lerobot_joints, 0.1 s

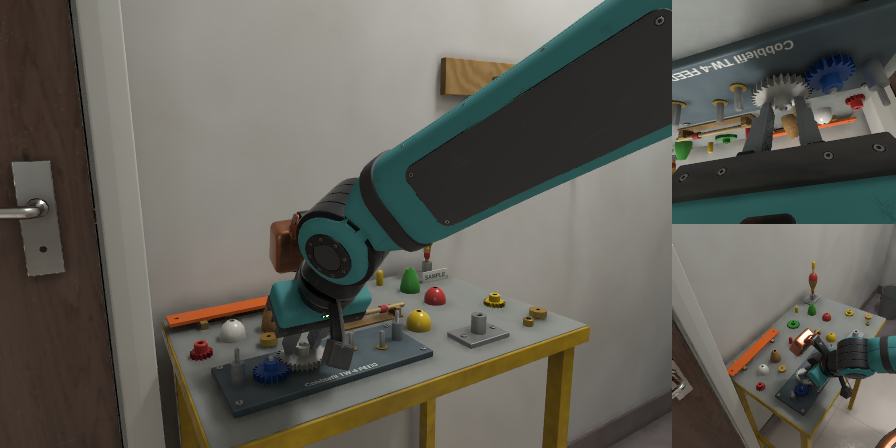R joints -48 -14 132 -26 26 37, 457 372 36, 55 32 -77, -50 86 0, 25. Camera -78 287 289, 98 7 -17, 6 -100 -2
{"j1.pos": -47.7, "j2.pos": -14.0, "j3.pos": 132.1, "j4.pos": -25.6, "j5.pos": 26.0, "j6.pos": 36.9, "grip.pos": 23}

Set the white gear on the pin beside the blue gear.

{"j1.pos": -47.6, "j2.pos": -14.6, "j3.pos": 129.4, "j4.pos": -20.6, "j5.pos": 28.2, "j6.pos": 30.3, "grip.pos": 26}
